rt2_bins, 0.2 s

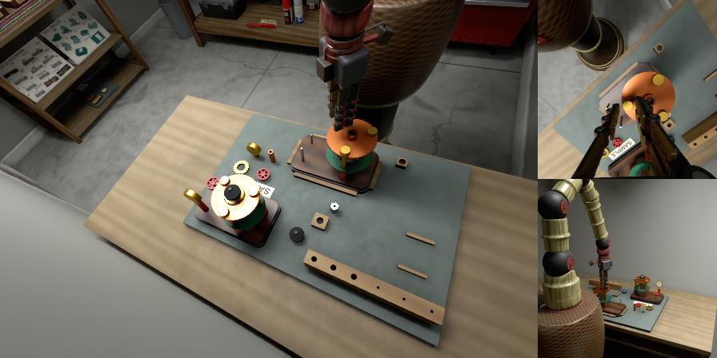R 407 159 197, 0 0 -100, 32 95 0, 30. Base. Camera 753 421 668, -22 -47 -85, -72 67 -19

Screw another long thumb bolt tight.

0 127 128 127 128 128 205 197 128 128 128
